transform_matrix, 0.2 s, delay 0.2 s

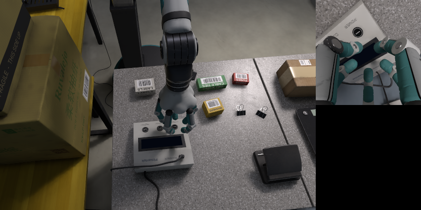R 70 -784 106, 0 -32 -95, 0 -95 32, 41, tips 0 -29 146, 27 -9 147, 17 23 146, -17 23 147, -27 -9 146. Camera 0 -1020 683, 3 47 -88, 100 -9 -1
matrix: 1.000 0.004 0.005 0.070 0.005 -0.949 -0.316 -0.784 0.003 0.316 -0.949 0.106; gripper: 0.041; thumb: 0.000 -0.029 0.146; index: 0.027 -0.009 0.147; middle: 0.017 0.023 0.146; ring: -0.017 0.023 0.147; little: -0.027 -0.009 0.146

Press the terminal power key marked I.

matrix: 1.000 -0.003 -0.003 0.069 -0.004 -0.973 -0.233 -0.753 -0.003 0.233 -0.973 0.093; index: 0.027 -0.009 0.146; ring: -0.017 0.023 0.146
